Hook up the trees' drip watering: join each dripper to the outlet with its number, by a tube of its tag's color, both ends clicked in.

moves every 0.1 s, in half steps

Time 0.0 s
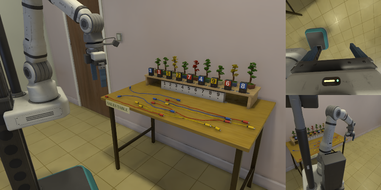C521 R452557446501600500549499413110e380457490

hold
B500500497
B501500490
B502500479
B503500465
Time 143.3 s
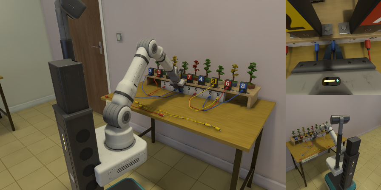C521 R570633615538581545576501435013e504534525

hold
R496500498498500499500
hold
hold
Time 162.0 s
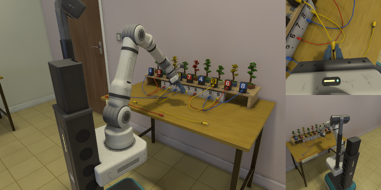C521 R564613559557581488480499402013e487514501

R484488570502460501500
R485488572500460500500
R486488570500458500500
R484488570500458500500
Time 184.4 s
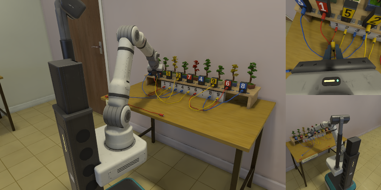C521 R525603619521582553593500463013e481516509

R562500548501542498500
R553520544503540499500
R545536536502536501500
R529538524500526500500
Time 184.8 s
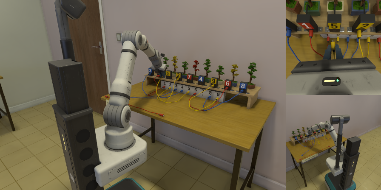C521 R536606627534582546580500440013e485523520

R517528516500516500500
R506516507
R502506501
hold
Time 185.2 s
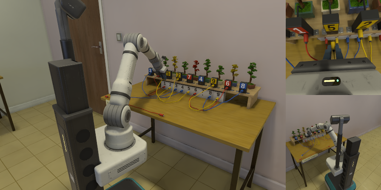C521 R539610629537582544575500434013e486526524

hold
hold
R507500508501502498500
R516498518
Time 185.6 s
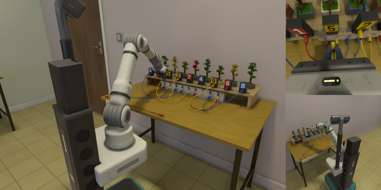C521 R539610630538581544575500434013e486526524

R522500525500502500500
R522498523500502500500
R518498519
R515498516
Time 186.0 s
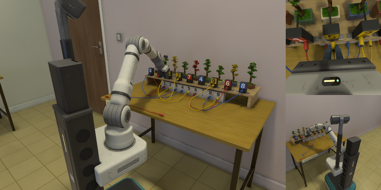C521 R543610635539582543574500433013e488530528

R511500514
R513500515503500499500
R515500516504500495500
R518500519
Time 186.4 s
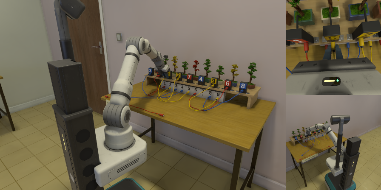C521 R543610635539582542574500433013e489531529

R521500522
R522500523506500496500
hold
hold
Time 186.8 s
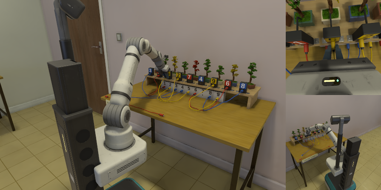C521 R544610636538582542574500433013e489532530

R512500512
R506500507503500497500
R502500501503500499500
R498500499
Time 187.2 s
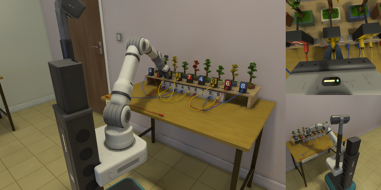C521 R544610636539582543574500433013e489531529

R497500497
hold
hold
R496500498500500500513
hold
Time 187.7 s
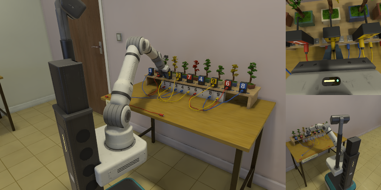C521 R544610636539581544575500433013e489531529

hold
hold
R499498497
R496488494499502502500
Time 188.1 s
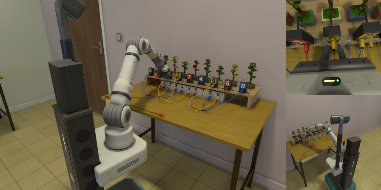C521 R544610636539581544575500433026e488531529

R489476486500504500500
R477464468500508500500
R465460447500516500500
R458472424500526500500
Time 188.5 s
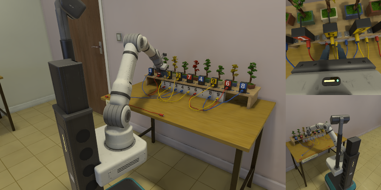C521 R540604630541581541570500429026e485525523

R454492407498536499500
R459510396498540499500
R465514392500542500500
R474518387500542500500
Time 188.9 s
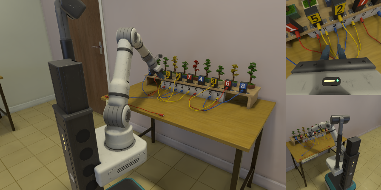C521 R532605610550581529550500413026e477517512

R479518387500542500500
R481520386497542501500
R480518388497542501500
R480518388499542502500
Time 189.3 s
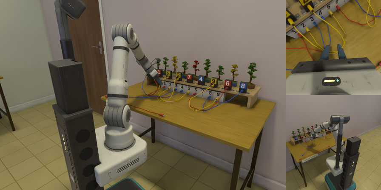C521 R528608587556582514523500403026e473512503

R479518385500542500500
R479520385500542500500
R480520388498542499500
R480520388497542501500
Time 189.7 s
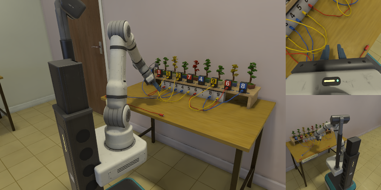C521 R524612565558581498495501400026e470509494

R481518386499542502500
R479518385499542502500
R480518388500542500500
R481520391498542499500
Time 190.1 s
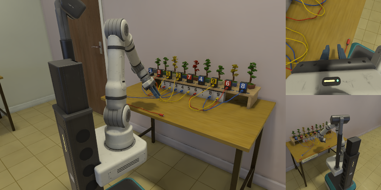C521 R520616542554582481467500406026e469507485

R488520396500542500500
R505520417499538502500
R517522442499534502500
R521526472497526501500
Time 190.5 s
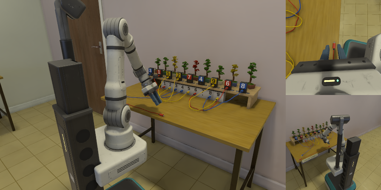C521 R520620525547582468443500418026e469506482

R513526491498516499500
R506518501500508500500
hold
hold
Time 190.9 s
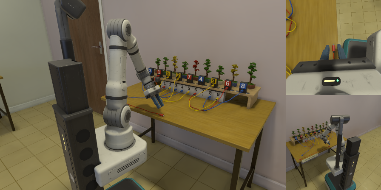C521 R522624524544582463437500423026e472508487

hold
R499506502
R499518502500502500500
R498534504500504500500
R498546504500506500500
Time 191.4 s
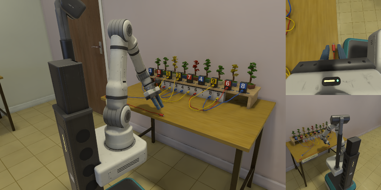C521 R522627524544582463436500424026e473508490

R498548504
R499544502
R499534502
R500524500
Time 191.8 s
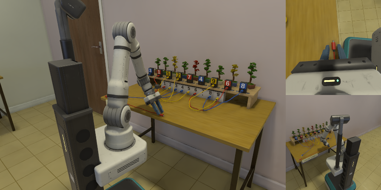C521 R522636525543582462434500425026e476511498

hold
hold
hold
R500500500500500500474
hold
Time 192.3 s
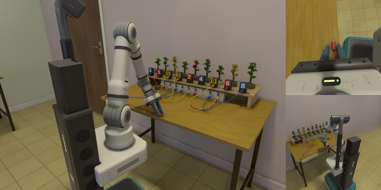C521 R522638525543582462434500425026e477512499

hold
hold
hold
hold
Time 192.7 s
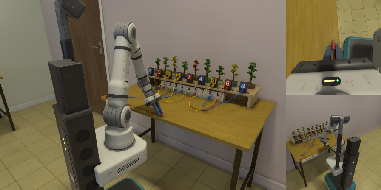C521 R522638525543582462434500425013e477512500

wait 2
R500486500
R500470500500498500500
R505444504500492500500
R513422510500486500500
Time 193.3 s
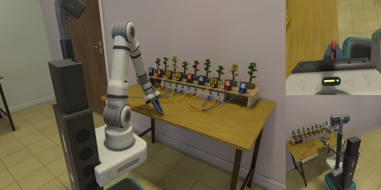C521 R522632525544582463436500423013e475510494

R530408520500476500500
R543404531500468500500
R553408537498462499500
R557410539499460497500
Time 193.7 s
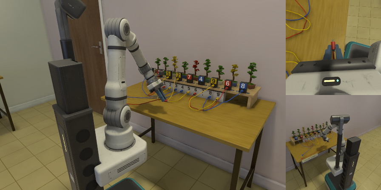C521 R530613530550582473453500412013e470506481

R562422543501458498500
R566434548501458498500
R573452553500458500500
R580466556498460499500
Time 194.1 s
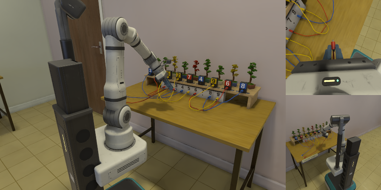C521 R543600540556582489480500402013e469506476

R586480561500460500500
R589492565501458498500
R591498565501458498500
R591502565500458500500
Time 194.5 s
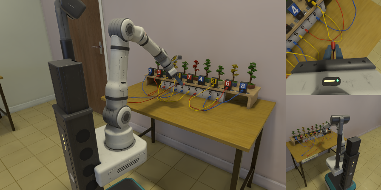C521 R560597552558582505508500400013e476507483

R591508565500458500500
R587518564502458501500
R579534558503458499500
R573548553503458499500
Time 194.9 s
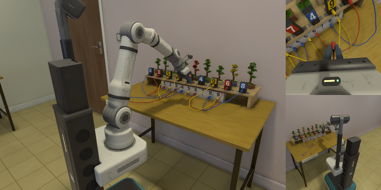C521 R578600565554582521536500407013e488512492

R564566547500460500500
R557580543500460500500
R548590539502462501500
R541590536503464499500
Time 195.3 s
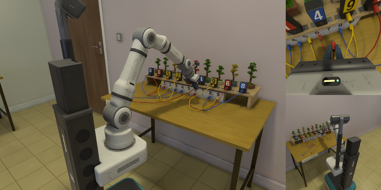C521 R590615574546581535560500420013e502520500

R534586531502470501500
R529578528500474500500
R520560520500480500500
R510540516501486498500
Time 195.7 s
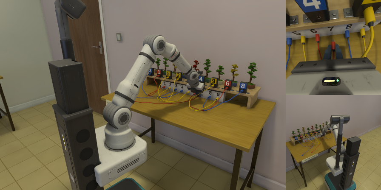C521 R596631579539581543573500432013e514529507

R503518508
R501506503
hold
hold
hold
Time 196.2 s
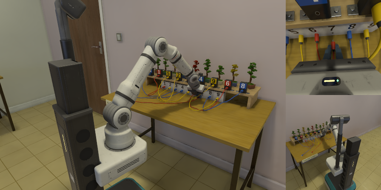C521 R597633580539581544575500434013e515530508

R507498508
R517498516
R521500522
R521498522
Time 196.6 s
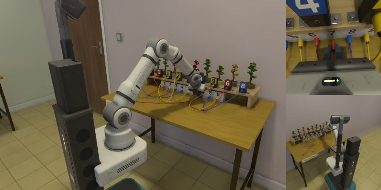C521 R600633583538581544575500434013e517532509

R518498519
R513498515
R511500514
R513500515503498497500
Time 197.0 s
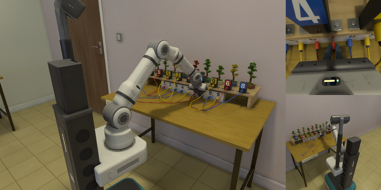C521 R602633585538582543575500434013e519534511

R514500517
R518500519
R519500522
R520500524
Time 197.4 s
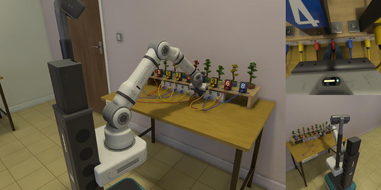C521 R603633586537582544576501435013e519535511

R519500522505502494500
hold
hold
R510500511503500497500
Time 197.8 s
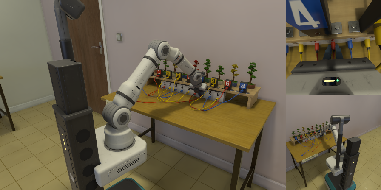C521 R603633586538582544575500434013e520536511

R506500507
R501500503
R498500499501500498500
hold
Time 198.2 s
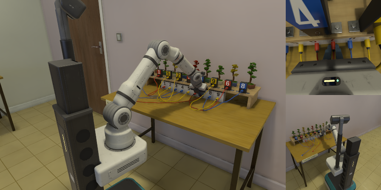C521 R603633586539581544575500434013e519535511

R496500498
hold
hold
R496500498500498500513
hold
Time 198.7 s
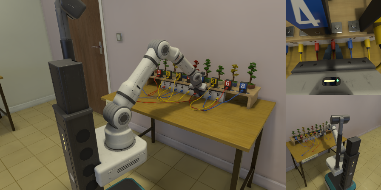C521 R603633586539581544575500434014e519535511

hold
hold
R501498498
R496488494
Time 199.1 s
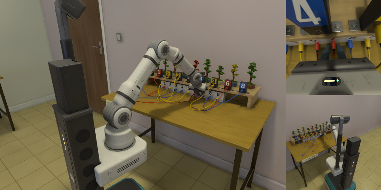C521 R602633586538581544576500435026e519535511

R490476489500498500500
R480458480500496500500
R476450471499494502500
R473440468500492500500
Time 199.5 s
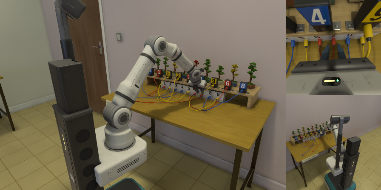C521 R598624582537581545578500437026e515529507

R468442470500490500500
R453450477500482500500
R436462482499474502500
R420480492499466502500
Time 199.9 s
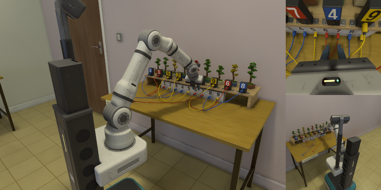C521 R588615577530581550586500448026e507521500

R414494501500462500500
R412504506500458500500
R412504504500458500500
R412504504499458502500
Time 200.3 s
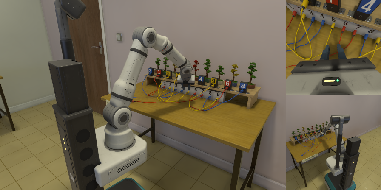C521 R570615578516581556597499474026e501517496

R412504506499458502500
R412506506499458502500
R412504504500460500500
R414504505500460500500
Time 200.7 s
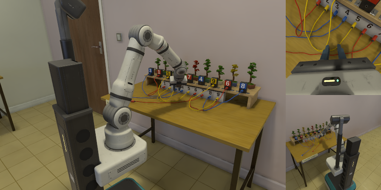C521 R553616579499581558600499502026e496515495

R412504504500458500500
R414504505499458502500
R412502504499460502500
R412504504499460502500
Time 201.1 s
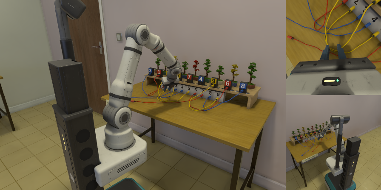C521 R535617580483582555595500530026e493514495

R412504504500458500500
R412504504502458501500
R412504504500460500500
R412504504499460502500
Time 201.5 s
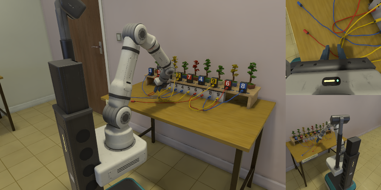C521 R517618581468582548583500556026e489513496

R414504505499458502500
R414504505499458502500
R414504505500460500500
R412502504500460500500
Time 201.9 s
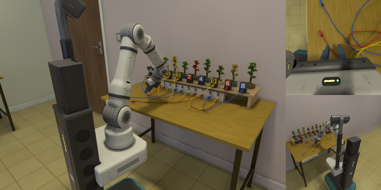C521 R500619582456582537564500577026e486513499

R412504504500458500500
R414506505500458500500
R417508504500460500500
R426510504500462500500
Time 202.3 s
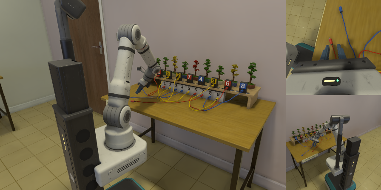C521 R483620582448582522539500592026e482514503

R437514502499466502500
R457518503499476502500
R478516501500484500500
R491510500
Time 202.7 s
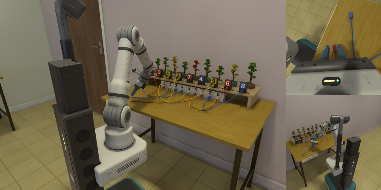C521 R475624583445582514524500597026e481516508

hold
hold
hold
R502506501502498501500
R502516501
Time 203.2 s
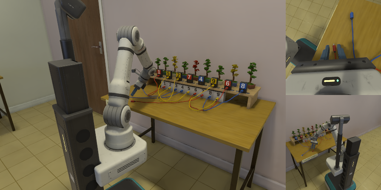C521 R475624583445582514524500597026e481516509

R502534501499496502500
R502546501499494502500
R504548502500494500500
R502542501
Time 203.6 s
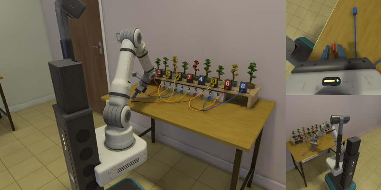C521 R476632583443582512520500598026e483520514

R500532500
R498524499
R500512500
hold
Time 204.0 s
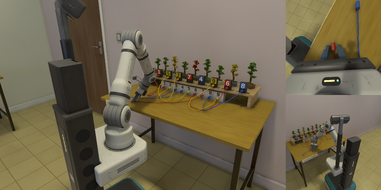C521 R475637583444582512520500598026e484521517

hold
R500498500500500500474
hold
hold
